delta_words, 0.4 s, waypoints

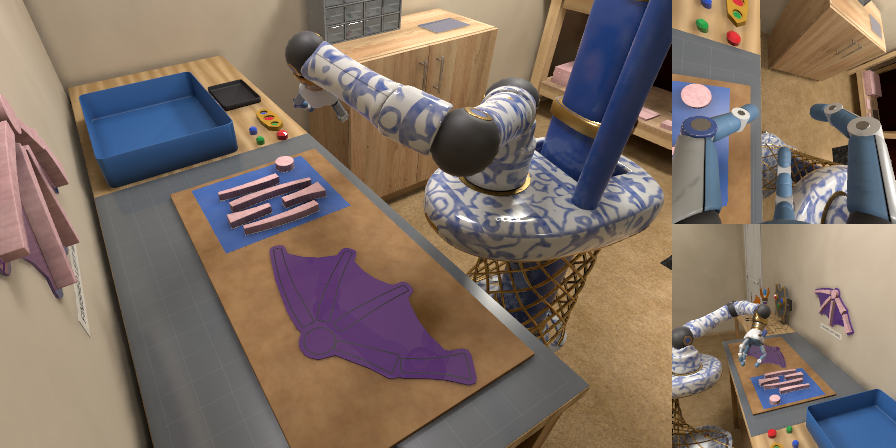R -34 434 946, 11 69 72, 98 -20 5, 67, tips 0 -41 146, 36 21 147, -36 21 147. Camera 624, -2 65 76, 100 4 0

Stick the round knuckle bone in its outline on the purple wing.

R left 33 down 109 near 4 tipnear 40 ccw 10 tipleft 10 close 1t500500500i500500500m500500500
